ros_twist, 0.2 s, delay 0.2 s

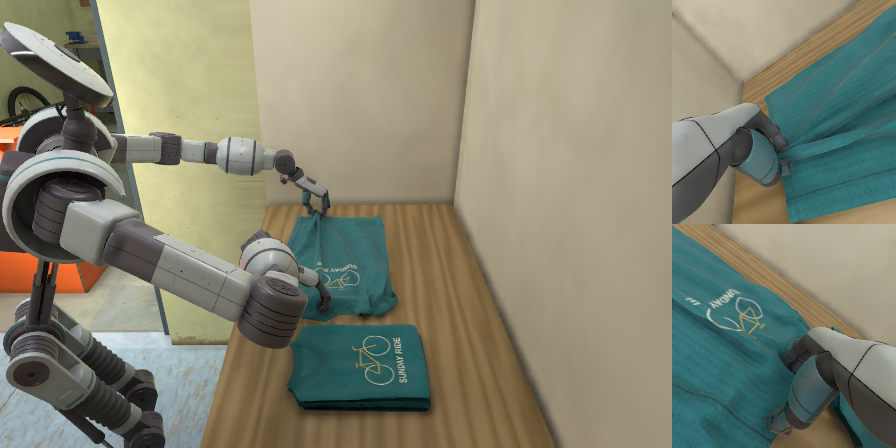R 596 -129 21, 0 1 -100, 92 -40 0, 86, tips 21 5 153, 30 111 155, 5 112 155. L 855 393 28, -1 0 -100, -91 41 1, 2, tips 24 -51 151, 31 -74 155, 6 -73 154. Base. Camera 163 -1316 994, 36 80 -48, 91 -42 -1

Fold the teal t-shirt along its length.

right_twist: {linear: {x: 0.000, y: 0.000, z: 0.000}, angular: {x: 0.00, y: 0.00, z: 0.00}}
right_gripper: {position: 0.080}
right_thumb: {thumb_x: 0.001, thumb_y: 0.030, thumb_z: 0.000}
right_index: {index_x: 0.002, index_y: -0.020, index_z: 0.000}
right_middle: {middle_x: 0.002, middle_y: -0.017, middle_z: -0.002}
left_twist: {linear: {x: 0.000, y: 0.000, z: 0.000}, angular: {x: 0.00, y: 0.00, z: 0.00}}
left_gripper: {position: 0.000}
left_thumb: {thumb_x: 0.000, thumb_y: 0.000, thumb_z: 0.000}
left_index: {index_x: 0.000, index_y: 0.000, index_z: 0.000}
left_middle: {middle_x: 0.000, middle_y: 0.000, middle_z: 0.000}
cmd_vel: {linear: {x: 0.000, y: 0.000}, angular: {z: 0.00}}
